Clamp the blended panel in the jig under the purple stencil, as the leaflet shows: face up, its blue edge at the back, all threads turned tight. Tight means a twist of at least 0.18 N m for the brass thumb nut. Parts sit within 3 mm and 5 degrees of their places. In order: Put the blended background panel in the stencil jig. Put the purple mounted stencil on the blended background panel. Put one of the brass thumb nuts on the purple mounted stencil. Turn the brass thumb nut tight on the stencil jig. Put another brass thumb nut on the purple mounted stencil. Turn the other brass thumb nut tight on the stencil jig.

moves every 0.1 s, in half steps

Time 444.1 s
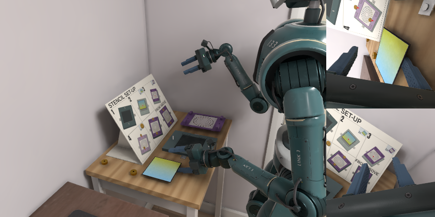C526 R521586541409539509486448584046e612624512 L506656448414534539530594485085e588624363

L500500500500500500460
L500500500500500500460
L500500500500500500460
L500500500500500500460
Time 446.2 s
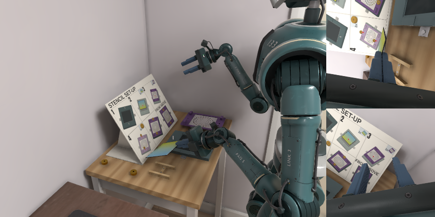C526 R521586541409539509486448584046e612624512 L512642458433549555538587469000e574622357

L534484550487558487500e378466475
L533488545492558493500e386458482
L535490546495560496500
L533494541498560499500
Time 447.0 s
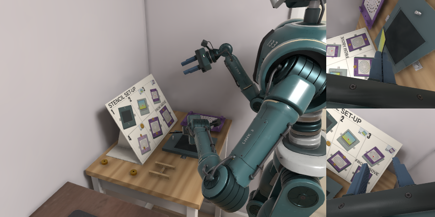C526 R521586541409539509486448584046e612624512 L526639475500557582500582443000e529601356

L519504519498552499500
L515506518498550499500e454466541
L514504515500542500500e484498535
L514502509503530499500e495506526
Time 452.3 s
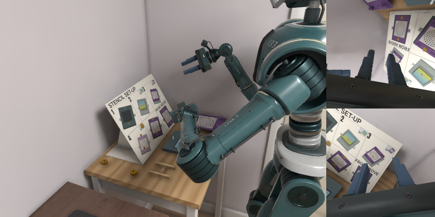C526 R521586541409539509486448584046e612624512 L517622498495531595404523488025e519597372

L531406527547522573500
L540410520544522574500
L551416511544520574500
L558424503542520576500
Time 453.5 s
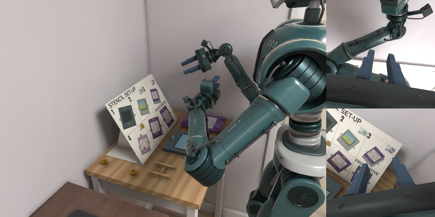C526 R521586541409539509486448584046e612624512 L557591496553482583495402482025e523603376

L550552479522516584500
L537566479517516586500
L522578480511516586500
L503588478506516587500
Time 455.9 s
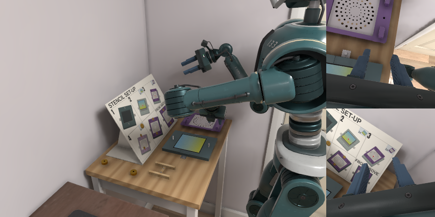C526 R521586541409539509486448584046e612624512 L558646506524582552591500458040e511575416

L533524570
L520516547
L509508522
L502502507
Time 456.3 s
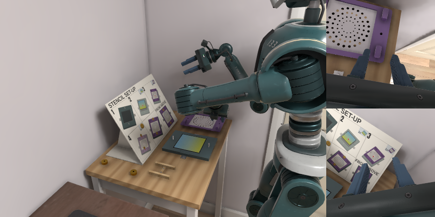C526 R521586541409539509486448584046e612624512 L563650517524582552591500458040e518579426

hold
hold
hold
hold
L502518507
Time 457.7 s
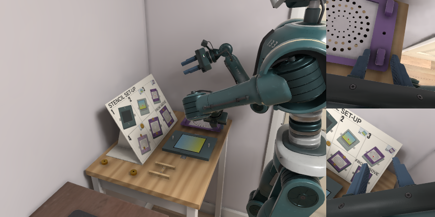C526 R521586541409539509486448584046e612624512 L564662521524582552591499458040e525586429

L500500500500498500460
hold
hold
hold
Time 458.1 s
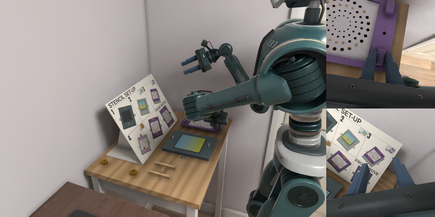C526 R521586541409539509486448584046e612624512 L564662521524582552591499459018e525586429

hold
hold
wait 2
L499492497
L496482492
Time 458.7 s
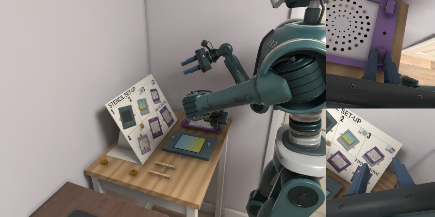C526 R521586541409539509486448584046e612624512 L564662521524582552591499459013e524586429

L489468482
L481460464e462470470
L469464443502502501500
L459478422
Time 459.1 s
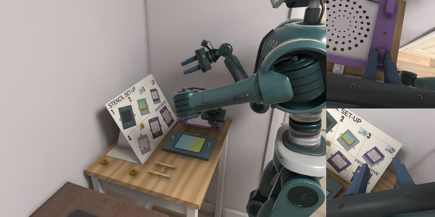C526 R521586541408539509486448584046e612624512 L559654511524582552591499459013e517581422

L453490410
L450498405e458480407
L448502404501500498500e465476405
L446502403e472474404
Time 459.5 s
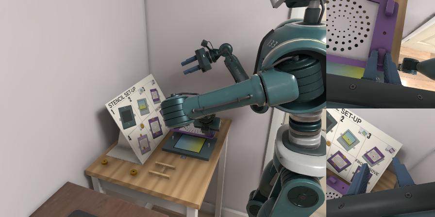C526 R521586541408539509486448584046e612624512 L550653493525582552591499459013e508577402

L450504405e479472408
L454506412e486472419
L465506435e493478440
L478504459e496482463
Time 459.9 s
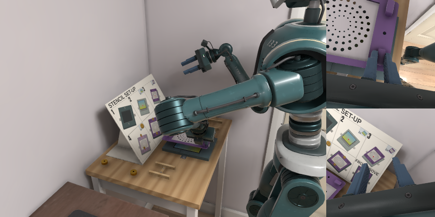C526 R521586541408539509486448584046e612624512 L540654474525581552591498459013e504571385

L490502480e498492480
L496500494
L498500499502500501500
hold
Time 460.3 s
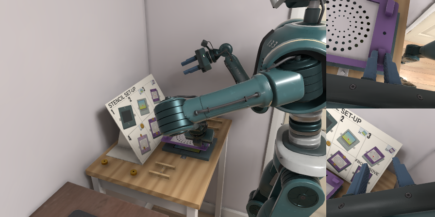C526 R521586541409539509486448584046e612624512 L539654472525581553591499459013e504570382

L500500500
L502498501
L505498498
L509500492
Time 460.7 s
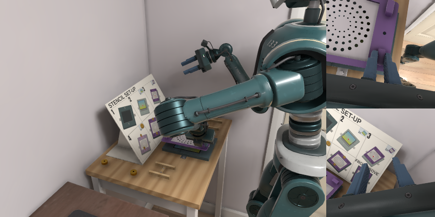C526 R521586541409539509486448584046e612624512 L540654471525581553591499459013e504570382

L512500489
L512500489
L509504492
L503508497
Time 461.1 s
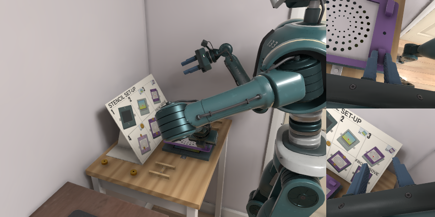C526 R521586541409539509486448584046e612624512 L542655469525581553591499459013e505572380

L500506500
hold
hold
L498502499
hold
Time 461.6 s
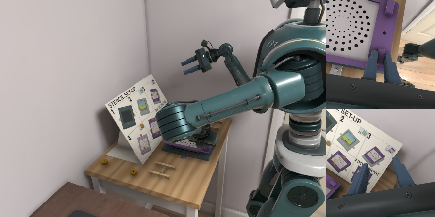C526 R521586541409539509486448584046e612624512 L542656469525581553591499459013e505573380

L500506500
L500508500
L500510500
L500512500
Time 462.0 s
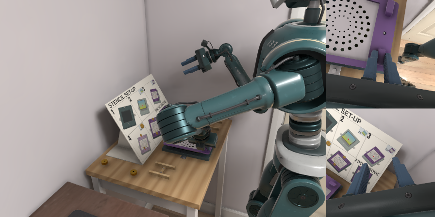C526 R521586541409539509486448584046e612624512 L542658469525581553591498459013e505574380

L500516500
L500518500
L499516502
L499512502
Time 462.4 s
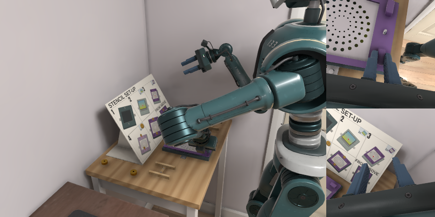C526 R521586541409539509486448584046e612624512 L542661470525581553591499459013e506576381

L500506500
hold
hold
Le497492508
Le493482514
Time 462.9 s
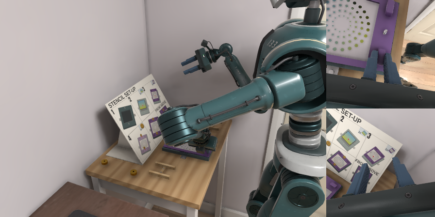C526 R521586541409539509486448584046e612624512 L542662470525581553591499459013e506576382

Le492480518
L501498498500500500533
L500486500
L499464510502494494500
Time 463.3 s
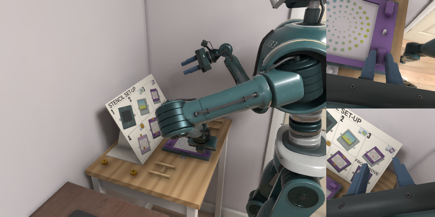C526 R521586541409539509486448584046e612624512 L542660470525581553591499459023e505572384

L495442526505486485500
L492424548510478476500
L487410569516466465500e495478502
L480402582519458456500e497486503
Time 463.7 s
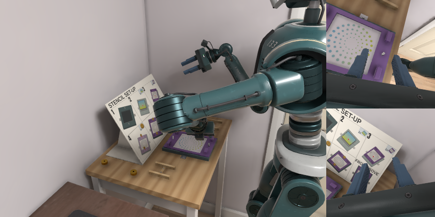C526 R521586541409539509486448584046e612624512 L540645480528572563596485475046e503567383

L475398586521456450500
L467396584522458448500
L460392579523458446500
L452390572524460447500e508528496
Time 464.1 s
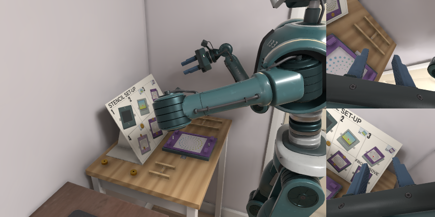C526 R521586541409539509486448584046e612624512 L532622498527549583587451500046e503567384

L444390563525460445500e508528496
L437390554525460445500e497494508
L431390548528462444500e490468516
L422392541528464442500e494474513
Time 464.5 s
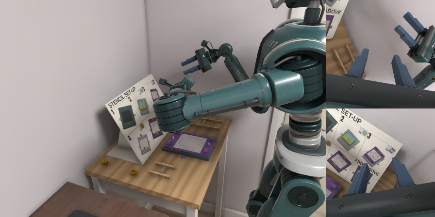C526 R521586541409539509486448584046e612624512 L520598511516523596558419509046e503567385

L409394532529462440500e497488508
L404398520530464438500e499494504
L399404510532466437500e500500506
L394412502535466436500
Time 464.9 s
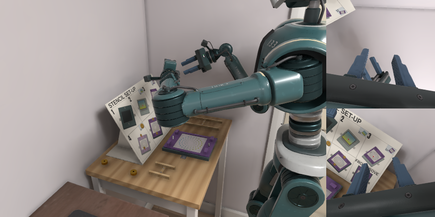C526 R521586541409539509486448584046e612624512 L498576516493498600514401499046e503565387

L389420490535466436500
L383428477537466435500
L378440467540466433500
L378456456542468432500e503516503
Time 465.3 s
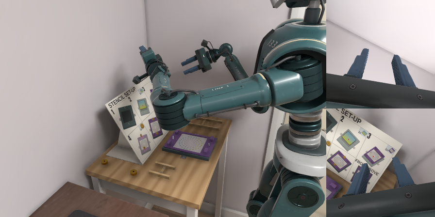C526 R521586541408539509486448584046e612624512 L476562512466483593474407473046e504568387

L377468445544468433500e502510501
L378484437545466431500
L382500430547466431500
L389518424549468432500
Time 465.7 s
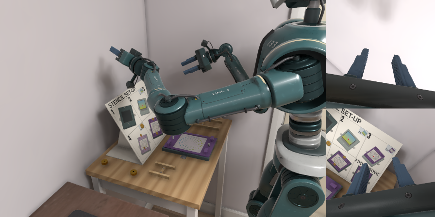C526 R521586541409539509486448584046e612624512 L447556498431481570444451433046e504572387

L398536416549468430500e507524498
L407552413549466430500e508520496
L416568412551466431500e509524499
L430582415553466432500e509528499
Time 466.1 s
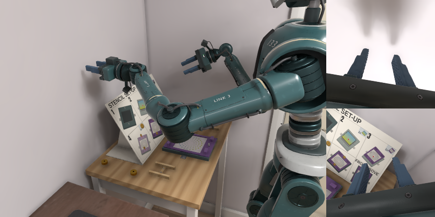C526 R521586541408539509486448584046e612624512 L428565481413498549451503413046e506577386

L444594417551464433500e511528498
L458604420551464433500e511528498
L473612425552464433500e514530496
L487620432550464435500e516532497
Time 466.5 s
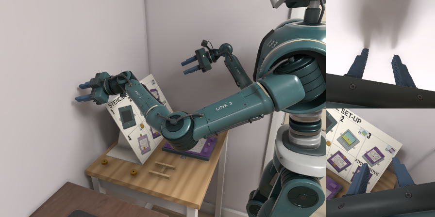C526 R521586541409539509486448584046e612624512 L417590461410533527497559419046e509583386

L501624441550464435500e516532497
L515626450551464433500e518532498
L528626457551464433500e520534498
L540624465549464432500e522534499
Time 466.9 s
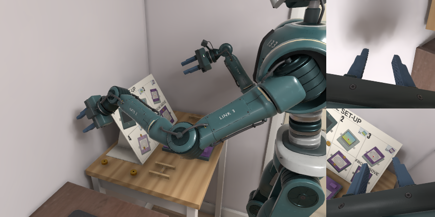C526 R521586541409539509486448584046e612624512 L420617450428565524550572452046e513591385

L551620475549464432500e522532499
L560614485549464432500
L570606492549466430500
L572594499547468431500
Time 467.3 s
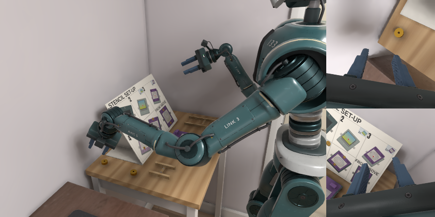C526 R521586541409539509486448584046e612624512 L433642446460584537589545495046e518598385

L570578505543470436500
L561560508535476447500
L542542506524484462500
L526524505514490477500
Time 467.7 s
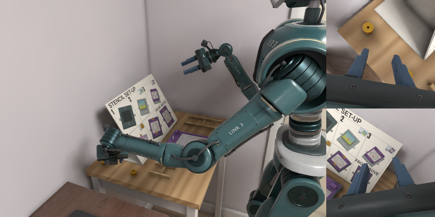C526 R521586541409539509486448584046e612624512 L446656447485583554598504520046e522603387

hold
hold
hold
L500500500500500500500
B503500500
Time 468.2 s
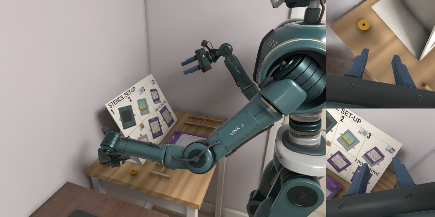C526 R521586541409539509486448584046e612624512 L448657447487582556597500522046e523604387

B515500500
B530500500
B539500500
B538500500
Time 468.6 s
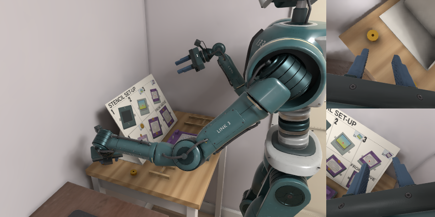C526 R511586545409539509486448584046e602624516 L438657452487582556597500523046e513604391

B527500500
hold
hold
hold
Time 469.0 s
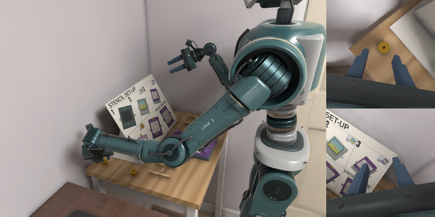C526 R504587548409540509485448584046e596624519 L431657455488582556597499522046e506604394

hold
hold
hold
hold
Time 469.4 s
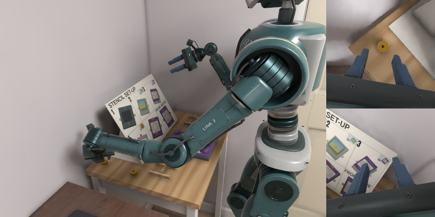C526 R505586548409539509486448584046e596624519 L432657454487582556597500522046e507604394

L501516509
L502532520
L501540528
L499538527
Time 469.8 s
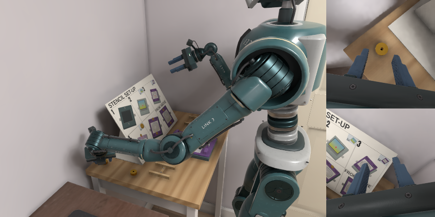C526 R505586548409539509486448584046e596624519 L432663458487582556597500522046e506603398

L498528525
L497518516
L497510508
hold
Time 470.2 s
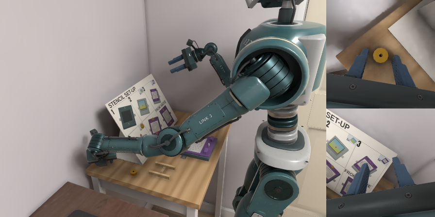C526 R505586548409539509486448584046e596624519 L432667461487582556597500522046e505601403

hold
hold
L500500500500500500460
L500500500500500500460
